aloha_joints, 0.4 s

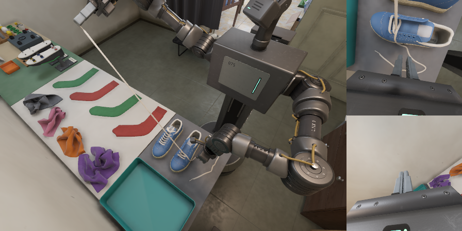R joints 155 57 -101 98 -69 -4 -16, 569 -408 691, 96 8 -26, -8 -82 -56, 1. L joints 94 17 -98 109 -68 -1 97, 469 34 119, 2 -26 -97, -100 -8 0, 12. Torso joints 720. Base. Camera 767 147 920, -41 -39 -83, -65 76 -4
[1.634, 0.292, -1.706, 1.901, -1.180, -0.010, 1.685, 0.11, 2.703, 0.994, -1.760, 1.702, -1.197, -0.075, -0.280, 0.01, 0.720, 0.000, 0.000, 0.000]

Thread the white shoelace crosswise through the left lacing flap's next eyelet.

[1.634, 0.292, -1.706, 1.901, -1.179, -0.010, 1.685, 0.11, 2.703, 0.994, -1.760, 1.705, -1.197, -0.076, -0.277, 0.00, 0.720, 0.000, 0.000, 0.000]
